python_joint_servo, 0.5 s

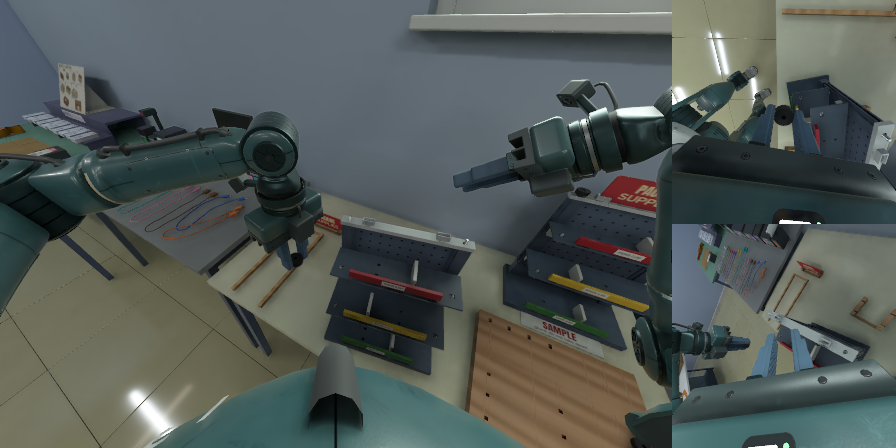R joints 42 45 0 125 86 -98 39, 426 -209 449, 46 61 -64, 35 -79 -50, 20. L joints 89 30 -80 114 93 -99 132, 379 74 322, 1 -1 -100, 74 -67 1, 25. Torso joints 494. Base. Head 0 42. Camera 113 0 641, 74 0 -67, 0 -100 0
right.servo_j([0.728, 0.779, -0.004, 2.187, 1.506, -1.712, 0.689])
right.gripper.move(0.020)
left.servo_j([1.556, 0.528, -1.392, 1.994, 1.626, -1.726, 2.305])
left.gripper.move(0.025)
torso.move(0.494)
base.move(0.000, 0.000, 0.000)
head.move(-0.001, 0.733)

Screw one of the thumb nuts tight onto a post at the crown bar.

left.servo_j([1.591, 0.448, -1.380, 1.871, 1.644, -1.749, 2.370])
left.gripper.move(0.021)
